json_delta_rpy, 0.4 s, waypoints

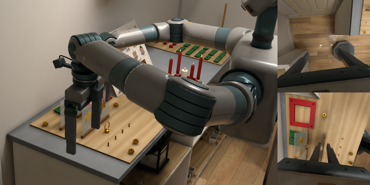R 676 -181 131, 0 0 -100, -100 10 0, 26. L 426 477 391, 0 0 -100, 0 -100 0, 128. Base. Camera -44 1377 1068, 30 -83 -47, -92 -38 8

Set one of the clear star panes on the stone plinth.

{"right": {"position": {"x": -0.4, "y": 0.7, "z": -0.4}, "rotation": {"roll": -0.1, "pitch": 0.1, "yaw": 0.0}, "grip": 0.00}, "left": {"position": {"x": 0.1, "y": 0.2, "z": -0.1}, "rotation": {"roll": 0.1, "pitch": 0.0, "yaw": 0.0}}}
